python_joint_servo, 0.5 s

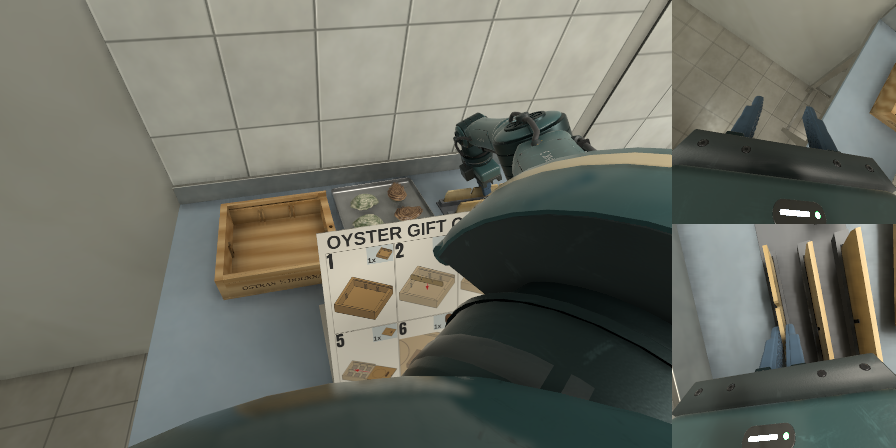R joints 60 64 -101 24 -90 60 90, 308 -794 42, -24 -41 -88, -86 51 0, 7. L joints 92 62 -103 124 -127 61 65, 483 219 205, 57 -10 -82, -16 -99 1, 56. Torso joints 502. Base. Head -42 46. Camera 89 -54 582, 52 -47 -72, -67 -74 0
right.servo_j([1.056, 1.117, -1.765, 0.412, -1.579, 1.043, 1.562])
right.gripper.move(0.007)
left.servo_j([1.605, 1.079, -1.800, 2.172, -2.225, 1.070, 1.133])
left.gripper.move(0.056)
torso.move(0.502)
base.move(0.000, 0.000, 0.000)
head.move(-0.734, 0.798)

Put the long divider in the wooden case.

right.servo_j([1.116, 1.177, -1.784, 0.515, -1.628, 1.070, 1.606])
right.gripper.move(0.000)
left.servo_j([1.604, 1.080, -1.800, 2.174, -2.226, 1.069, 1.133])
